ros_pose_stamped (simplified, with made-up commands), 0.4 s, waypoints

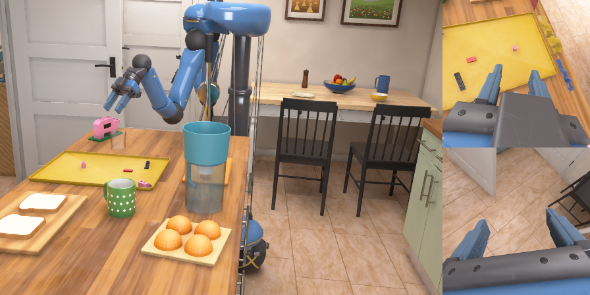R 311 -540 101, 43 -60 -67, -54 -77 34, 94. L 316 721 198, 32 66 -68, 90 -43 1, 46. Base. Camera -237 2289 599, 8 -95 -32, -99 -10 5
right_pose: {position: {x: 0.3111, y: -0.5401, z: 0.1007}, orientation: {x: 0.890, y: -0.213, z: 0.304, w: 0.264}}
right_gripper: {position: 0.0940}
left_pose: {position: {x: 0.3159, y: 0.7206, z: 0.1981}, orientation: {x: -0.776, y: -0.489, z: -0.339, w: 0.210}}
left_gripper: {position: 0.0464}
base: {forward: 0.0000, left: 0.0000, turn_left: 0.000}

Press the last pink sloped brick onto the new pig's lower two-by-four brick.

right_pose: {position: {x: 0.3110, y: -0.5402, z: 0.1006}, orientation: {x: 0.890, y: -0.214, z: 0.304, w: 0.265}}
left_pose: {position: {x: 0.2353, y: 0.8398, z: 0.1652}, orientation: {x: -0.790, y: -0.467, z: -0.343, w: 0.198}}
base: {forward: -0.0001, left: 0.0000, turn_left: 0.000}
